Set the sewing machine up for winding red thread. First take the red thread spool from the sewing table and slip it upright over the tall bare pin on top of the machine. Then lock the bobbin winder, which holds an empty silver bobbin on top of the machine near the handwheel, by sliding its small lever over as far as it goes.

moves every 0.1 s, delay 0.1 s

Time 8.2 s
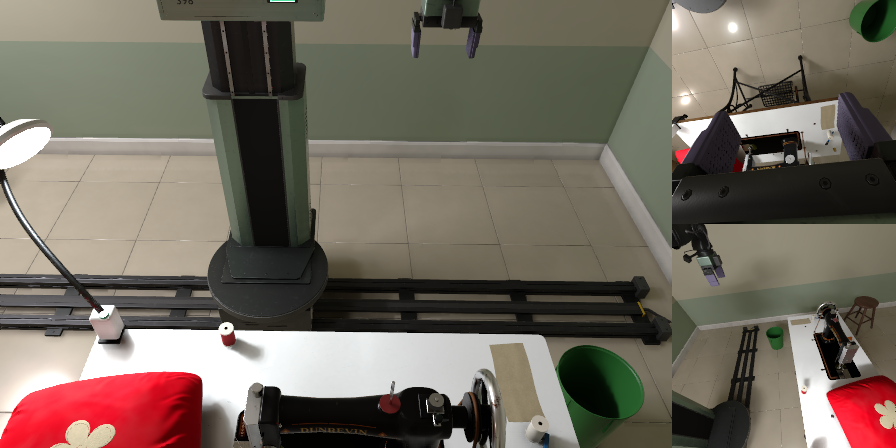C544 R552615487500600500600500498094e530566499

hold
R497500496499496499500
R491500490497489498500
R483500481494480497500
R477499473492472497500
R473498470490468498500
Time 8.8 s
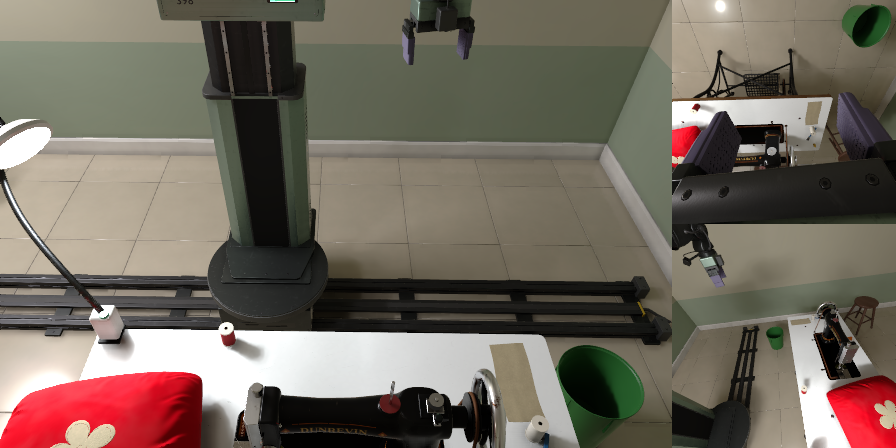C544 R546615480504600494598497521094e525566497

R471498468488467499500
R470497467487468501500
R469496467486468502500
R468495467485469504500
R466495466485470507500
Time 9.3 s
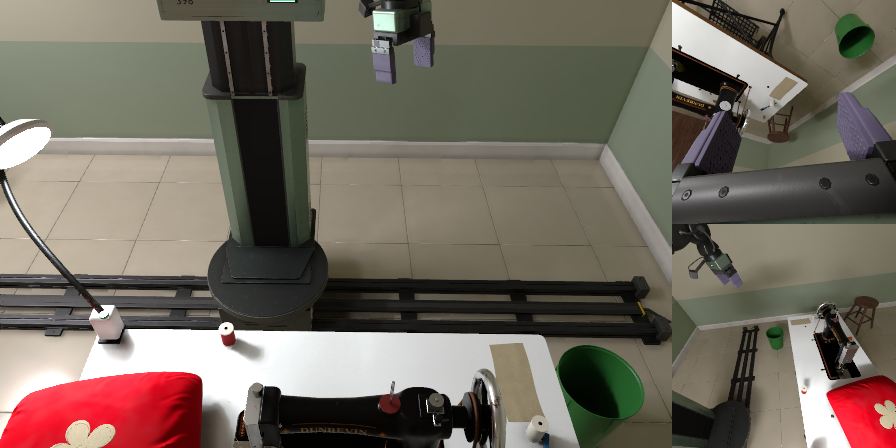C544 R530614463513596477567509574094e507566491

R465494466485470509500
R464493466484471510500
R462492466483472512500
R461492466484472515500
R460492466484473517500
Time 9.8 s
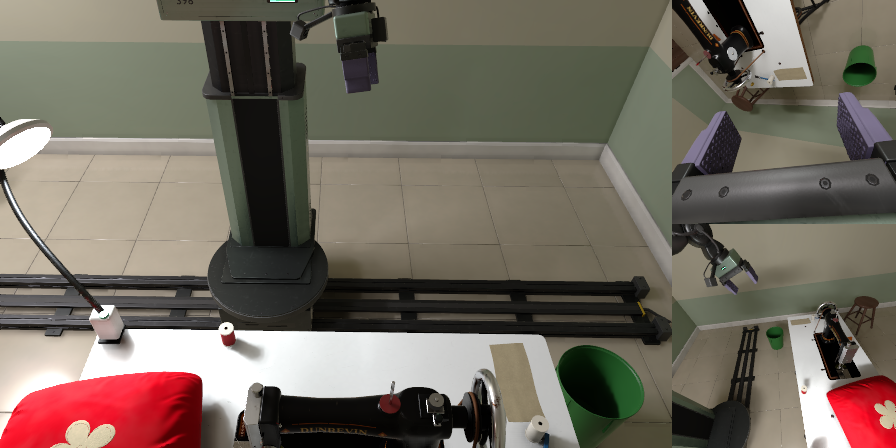C544 R510610444514589457513541590094e490566485

R458491466484474518500
R457490468485475520500
R456489468485476522500
R455489468486477524500
R454488469486478526500
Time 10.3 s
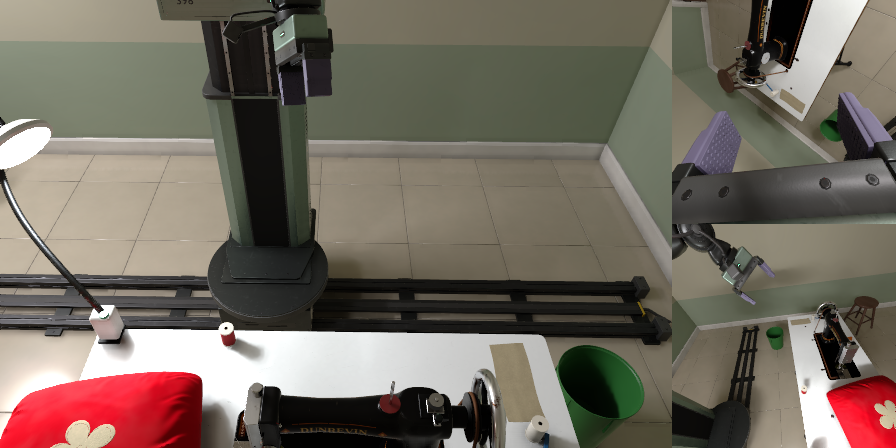C544 R487605426508579439453557567094e474566479

R453487470487479528500
R452487470488480530500
R452487471490480531500
R451487472491481532500
R457488477493485529500
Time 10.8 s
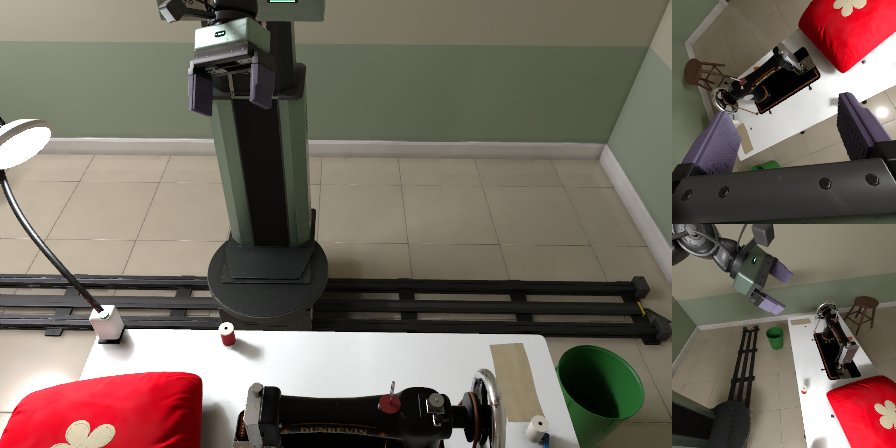C544 R461598409497566425408527528094e459566471

R468490483495489523500
R481493490497493515500
R492497496
hold
hold
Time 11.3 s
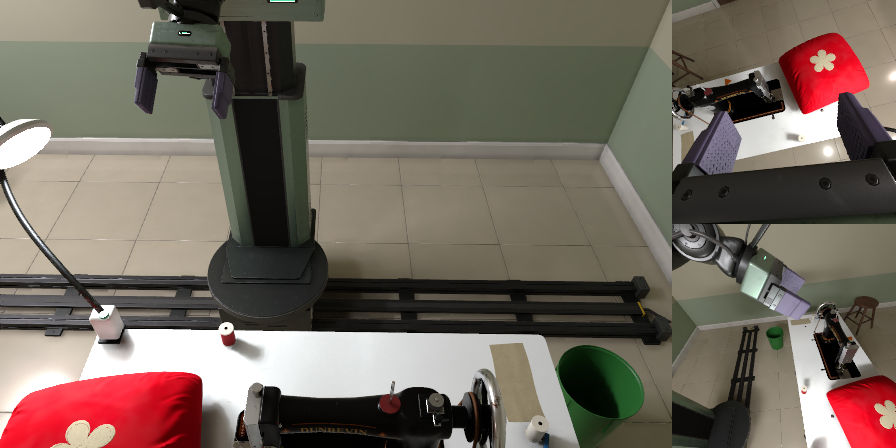C544 R449595403490559420401500512094e451566467

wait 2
R500503500e500503500
R500507500e500507500
R500510499e500511500
R500513500e500514500
R500516500e500517501
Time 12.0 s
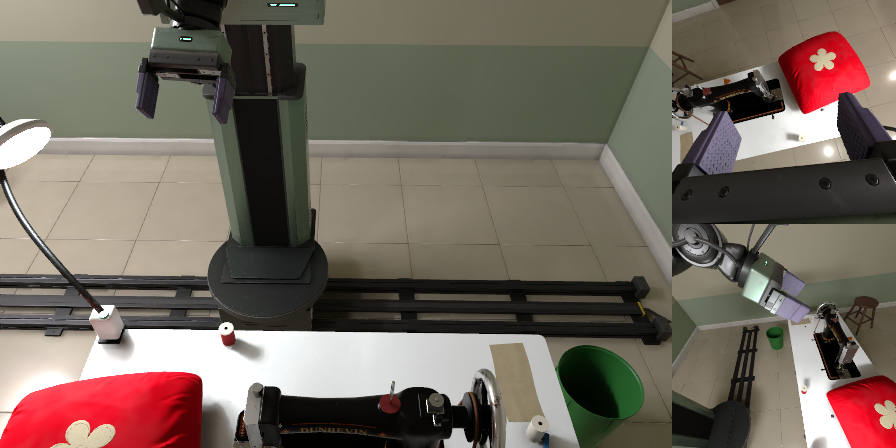C544 R449598403490559420401500513094e451569467

R500519500e500519500
R500522500e500520499
R500525500e500521499
R500528500e500522498
R500526500e500521499
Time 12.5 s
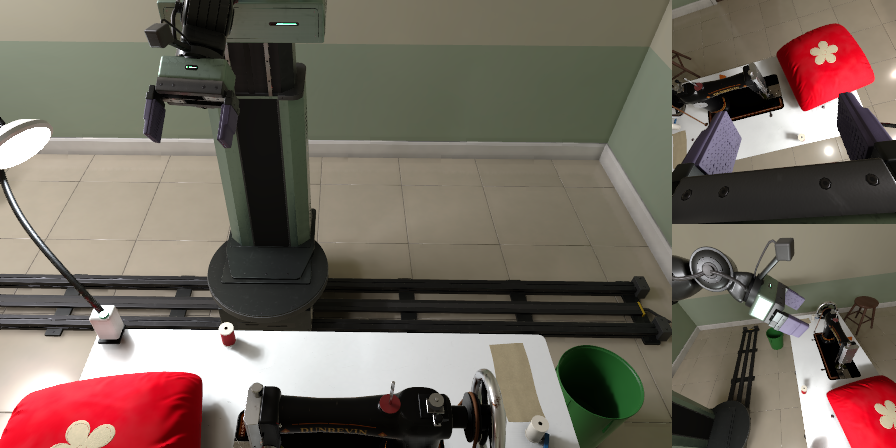C544 R449609403490559420401500513094e451580467

R500525500e500521500
R500525500e500521500
R500524500e500521500
R500525500e500521500
R500525500e500521500
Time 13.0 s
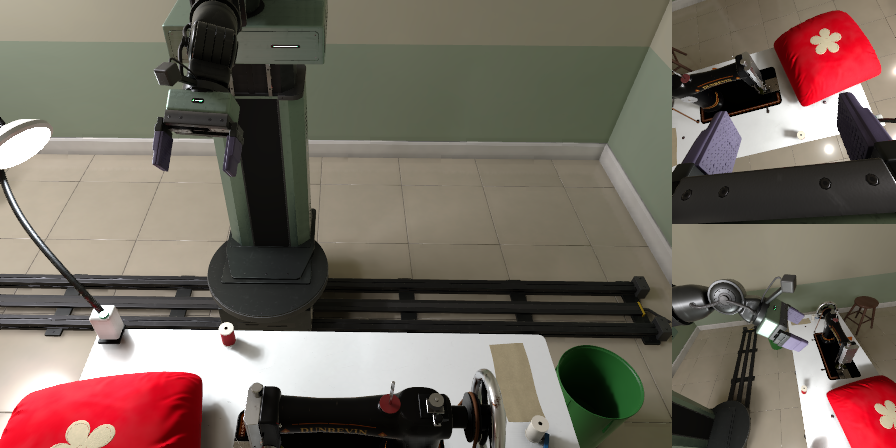C544 R449621403490560420401500513094e451592466

R500525500e500521500
R500525500e500521500
R500525500e500521500
R500525500e500521500
R500525500e500521500
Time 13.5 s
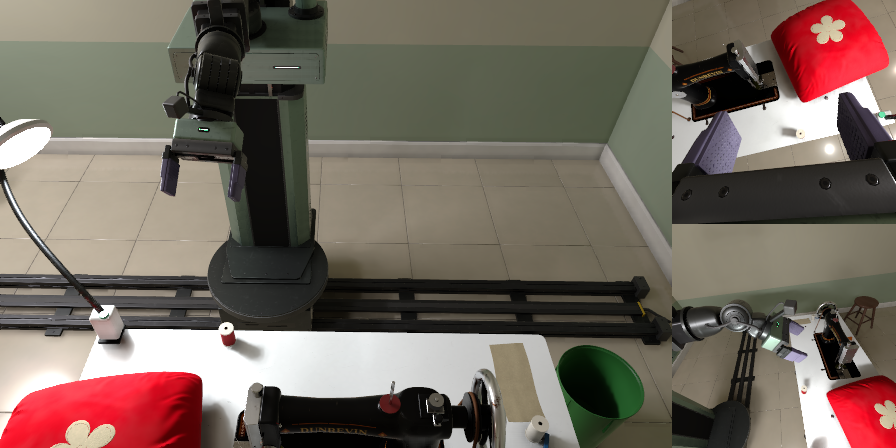C544 R449634403490560421401500513094e451605466

R500526500e500521500
R500524500e500521500
R500524500e500521500
R500525500e500521500
R500526500e500521500
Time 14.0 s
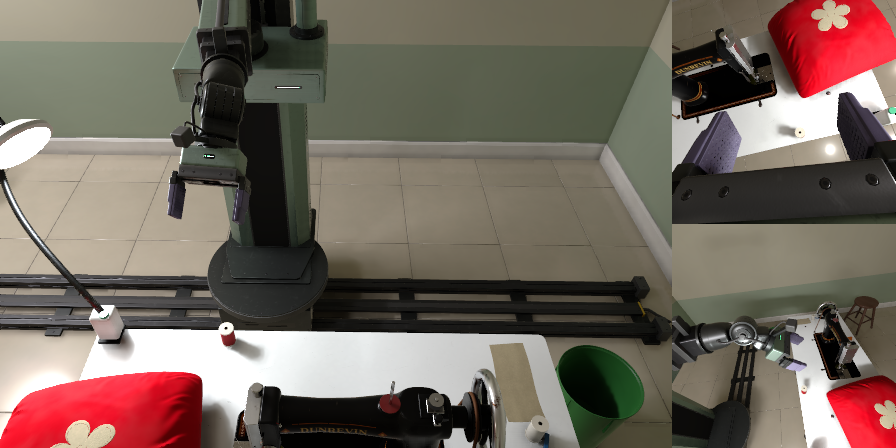C544 R449646403490560420401500513094e451617466

R500526500e500521500
R500525500e500521500
R500525500e500521500
R500525500e500521500
R500525500e500521500
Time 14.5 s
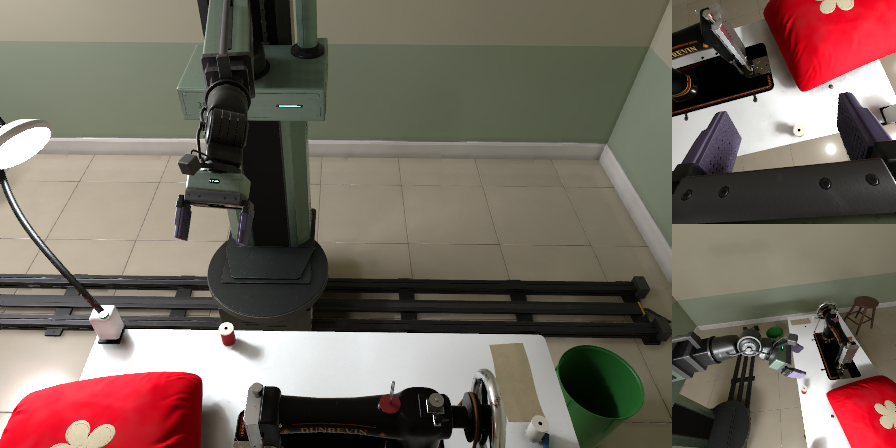C544 R449659403490560421401500513094e451630466

R500524500e500521501
R500525500e500521500
R500525500e500521500
R500525500e500521500
R500524500e500521500
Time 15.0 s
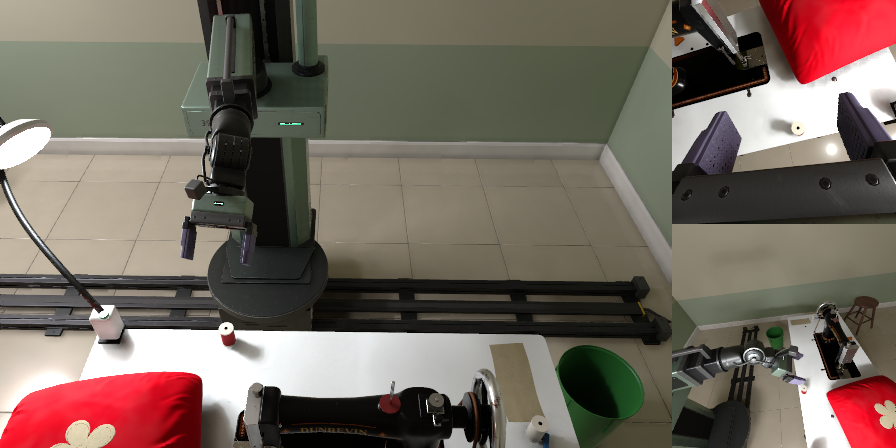C544 R449672403490560421401500513094e451642466

R500525500e500521500
R500526500e500521500
R500525500e500521500
R500524500e500521501
R500523501e500521501
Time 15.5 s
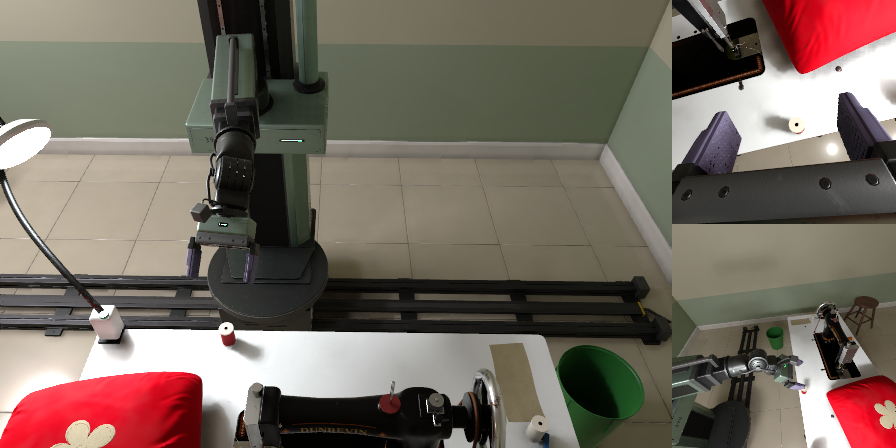C544 R449684403490560421401500513094e451655466

R500520500e500521502
R500516500e500519502
R500512500e500513501
R500507500e500508501
R500504500e500505500
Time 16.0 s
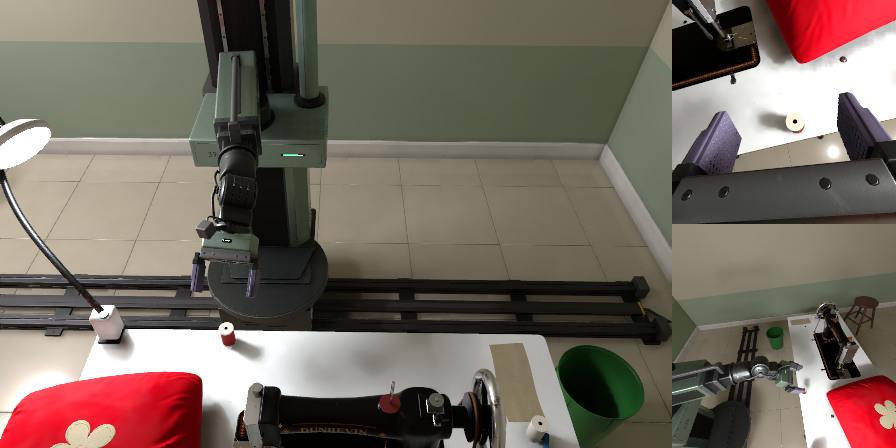C544 R449694403490559420401500513094e451665467

hold
hold
hold
R500503500e500503500
R500509500e500510500
R500517500e500516500
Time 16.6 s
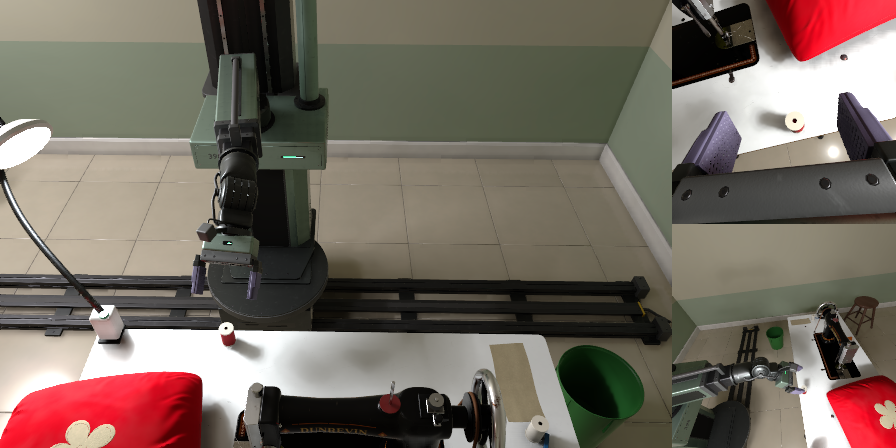C544 R449695403490559420401500513094e451667467

R500523500e500521499
R500528500e500522498
R500527500e500522498
R500525500e500521499
R500525500e500521500
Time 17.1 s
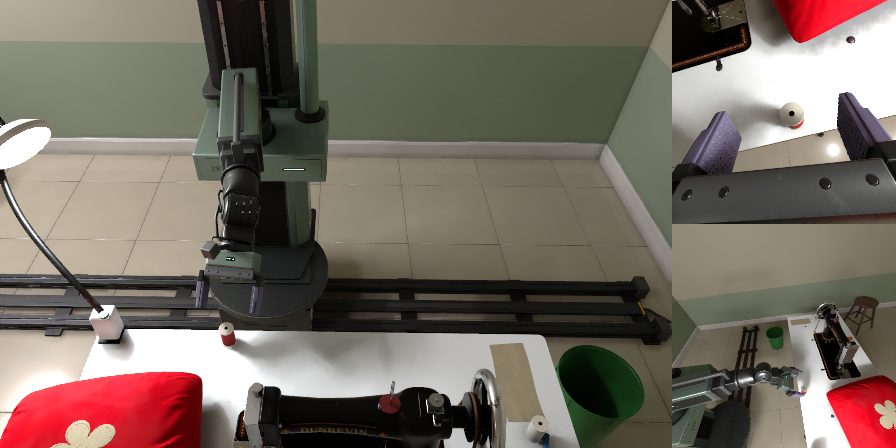C544 R449707403490560420401500513094e451678466

R500525500e500521500
R500524500e500521500
R500521500e500521501
R500515500e500518502
Re500508501
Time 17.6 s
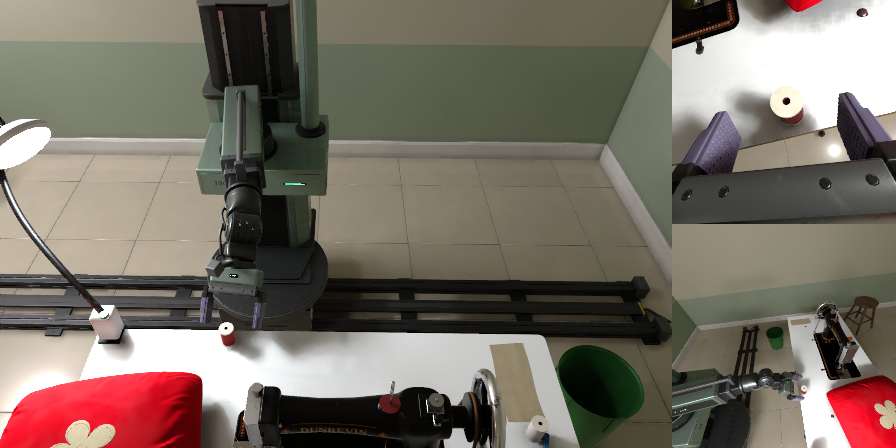C544 R449719403490559420401500513094e451690466

hold
hold
R500500500
hold
R499500498500500500460
R497500491500500500460
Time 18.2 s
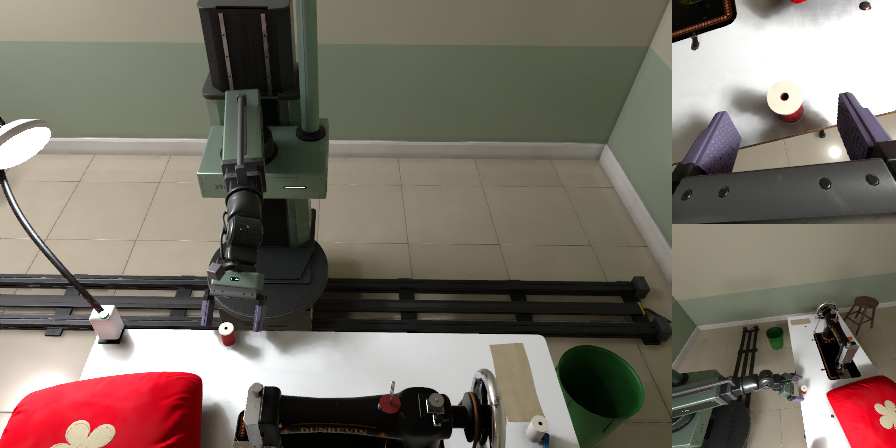C544 R449721403490559420401500513094e451692467

R495500485500500500460
R496500485
R497500489499500500466
hold
R499500499500500500500
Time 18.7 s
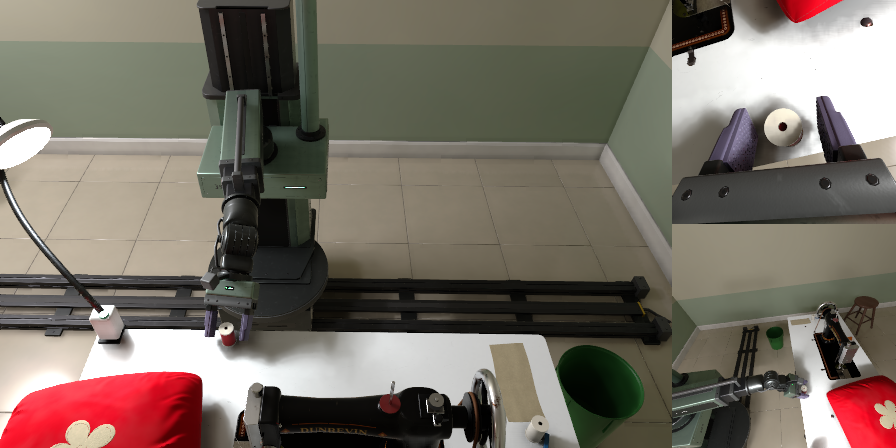C544 R447721397490558419401500513051e449692461

R500500500500500500474
hold
hold
hold
hold
R500500500500500500493
R500500500500500500504
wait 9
R500497500e500497500
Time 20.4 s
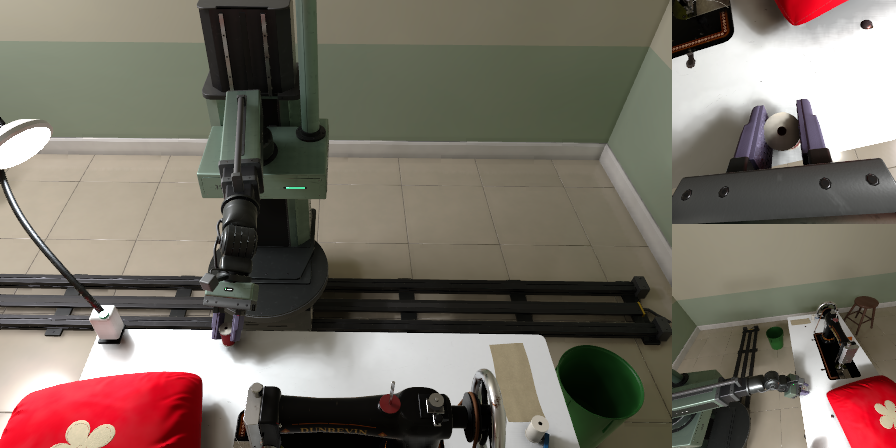C544 R447721396490558419401500513026e449693460

R500493500e500493500
R500488500e500488500
R500484500e500484500
R500480500e500481500
R500477500e500479501
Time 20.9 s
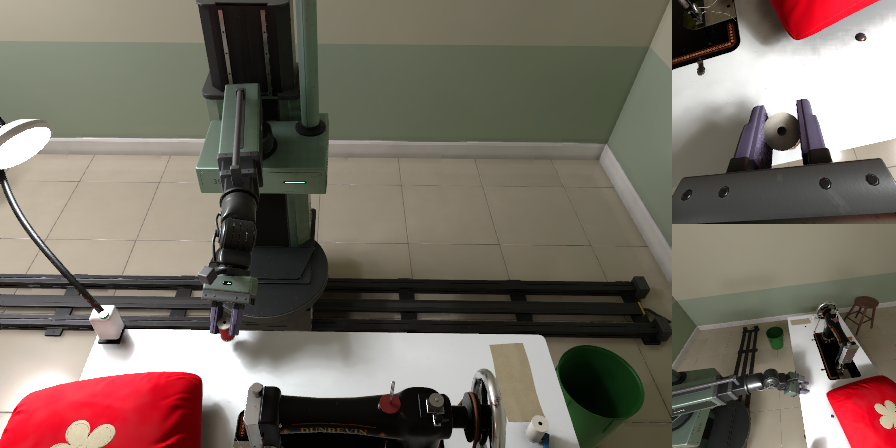C544 R447715396490558419401500513026e449688460

R500473500e500478502
R500473500e500478502
R500474500e500479501
R500474500e500479501
R500475500e500479501
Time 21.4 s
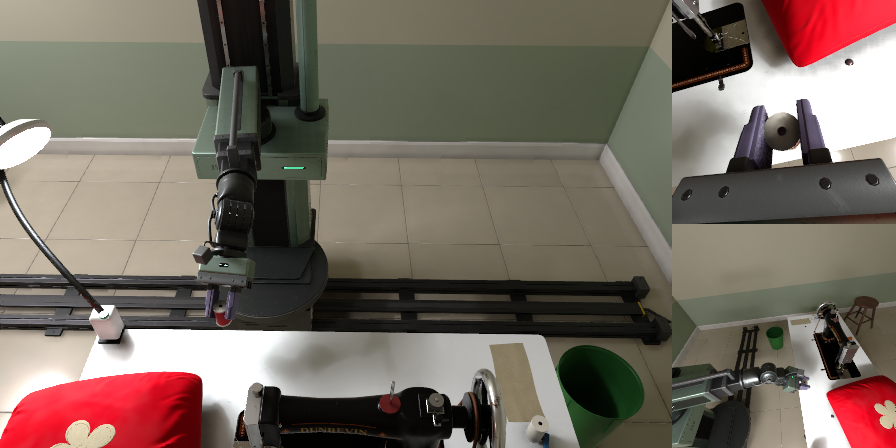C544 R447702396490557418401500513026e449675461

R500475500e500479500
R500476500e500479500
R500476500e500479500
R500475500e500479500
R500475500e500479501
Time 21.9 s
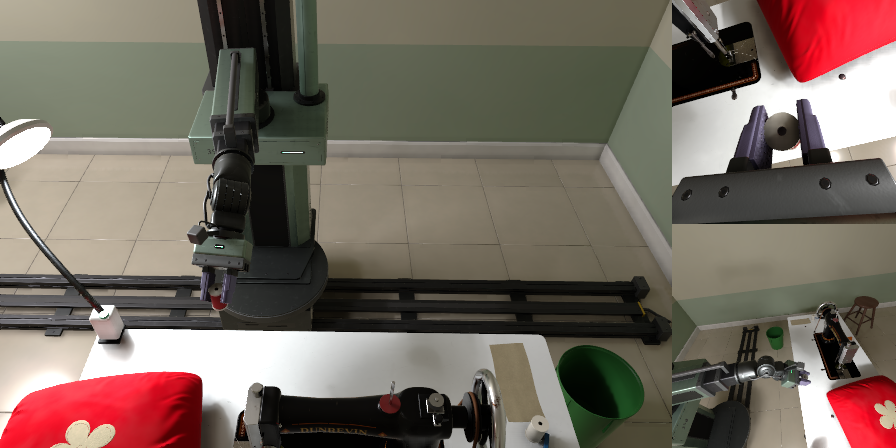C544 R447689396490557418401500513026e449663461

R500475500e500479500
R500474500e500479501
R500474500e500479501
R500476500e500479500
R500475500e500479500
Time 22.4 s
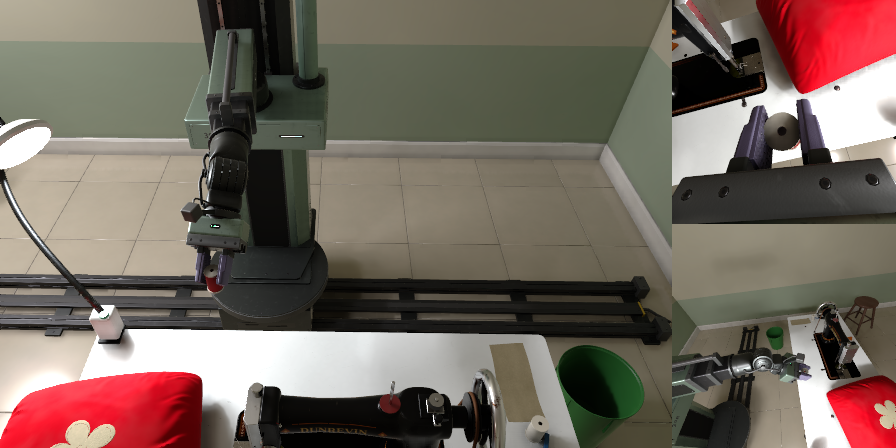C544 R447677396490556418401500513026e449650461

R500475500e500479501
R500475500e500479500
R500475500e500479500
R500476500e500479500
R500476500e500479500
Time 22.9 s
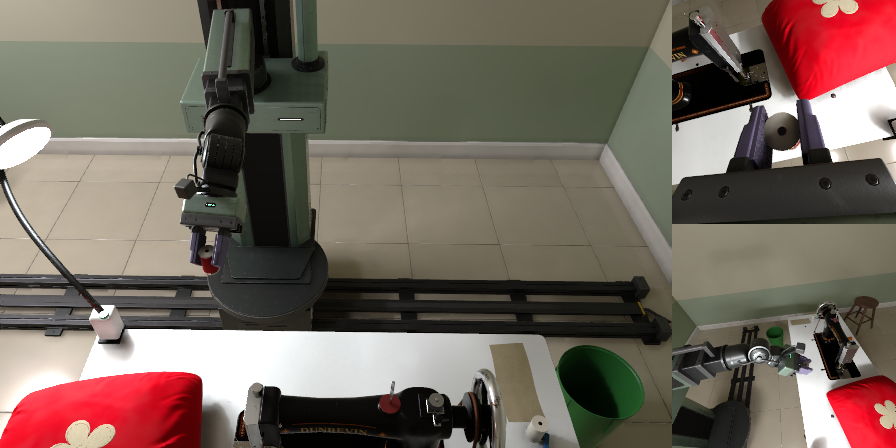C544 R447664396490557418401500513026e449638461

R500477500e500479500
R500480500e500479499
R500485500e500483498
R500491500e500490499
R500496500e500496500
